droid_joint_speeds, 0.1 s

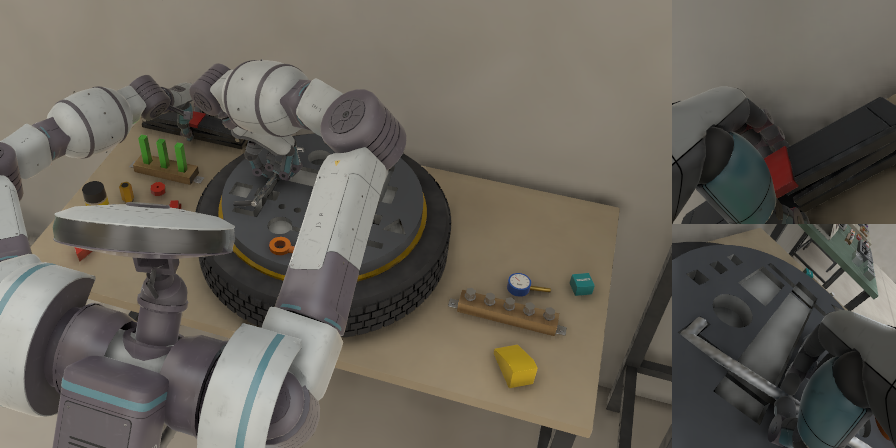R joints 152 3 -117 81 107 -107 150, 748 58 168, -10 -1 -100, 9 -100 0, 0, tips 26 45 133, 27 70 135, 9 56 78. L joints 121 49 -92 69 62 -36 35, 1032 409 38, 24 0 -97, -97 1 -24, 68, tips 21 -14 153, 30 -102 155, 6 -102 155. Torso joints 260. Base. Camera -501 -511 1359, 68 23 -70, 32 -95 0

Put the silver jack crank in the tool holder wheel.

[-0.01, -0.01, 0.00, -0.02, -0.01, 0.00, -0.01, 1.00, 0.000, 0.000, 0.000, 0.000, 0.000, 0.000, 0.000, 0.000, 0.000, 0.00, 0.00, 0.00, 0.00, 0.01, 0.00, -0.01, 0.42, 0.000, 0.000, 0.000, 0.000, 0.000, 0.000, 0.000, 0.000, 0.000, 0.000, 0.000, 0.000, 0.00]
